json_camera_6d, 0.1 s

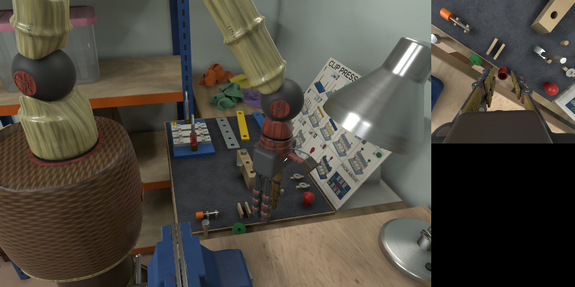R 123 150 741, -1 84 55, 66 -41 63, 36. Camera 551, 0 -84 -55
{"arm": {"position": [0.123, 0.150, 0.741], "rotation": [-0.749, -0.366, 0.553, 0.663, -0.406, 0.629], "gripper": 0.036}}

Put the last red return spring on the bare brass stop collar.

{"arm": {"position": [0.123, 0.160, 0.747], "rotation": [-0.749, -0.365, 0.553, 0.663, -0.407, 0.629], "gripper": 0.010}}
